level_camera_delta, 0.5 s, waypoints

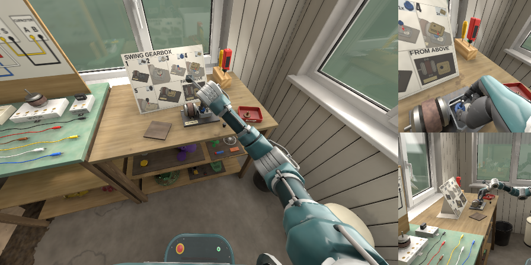R 22 446 556, -33 91 26, 59 -2 81, 10, tips 15 29 124, 15 64 126, 7 44 69, -10 41 62, -22 40 56. Base. Camera 1271, 0 76 65, 100 0 0

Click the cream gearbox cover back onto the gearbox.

R542484520497473486499t500500500i500499500m500500503r500500503l500500503 B500500500
